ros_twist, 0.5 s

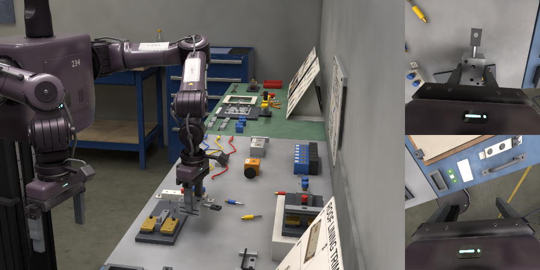R 384 -343 210, 0 0 -100, 0 -100 0, 110. L 467 90 98, 1 0 -100, -2 -100 0, 46. Base. Camera 1018 -998 694, -41 86 -31, 90 43 -1

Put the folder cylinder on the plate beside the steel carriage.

right_twist: {linear: {x: 0.000, y: 0.000, z: 0.000}, angular: {x: 0.00, y: 0.00, z: 0.00}}
right_gripper: {position: 0.110}
left_twist: {linear: {x: -0.141, y: 0.105, z: 0.002}, angular: {x: 0.00, y: 0.01, z: -1.53}}
left_gripper: {position: 0.036}
cmd_vel: {linear: {x: 0.000, y: 0.000}, angular: {z: 0.000}}
